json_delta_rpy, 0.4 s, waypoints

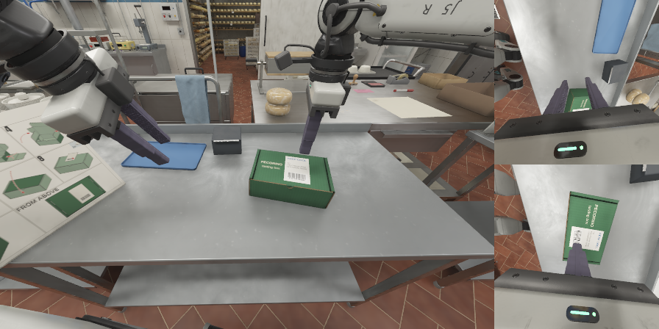R 521 -52 1006, 4 0 -100, 100 1 4, 0. L 391 257 1049, 40 -12 -91, 86 38 33, 44. Base. Head 13 41. Camera 152 18 1253, 73 16 -66, 22 -98 0

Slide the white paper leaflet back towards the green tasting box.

{"right": {"position": {"x": -11.7, "y": -35.2, "z": 6.7}, "rotation": {"roll": 0.0, "pitch": -4.6, "yaw": 0.0}, "grip": 0.31}, "left": {"position": {"x": -29.0, "y": 44.1, "z": -3.4}, "rotation": {"roll": -3.6, "pitch": 2.8, "yaw": 1.9}}, "base": {"forward": 0.0, "left": 0.1, "turn_left": 0.0}}
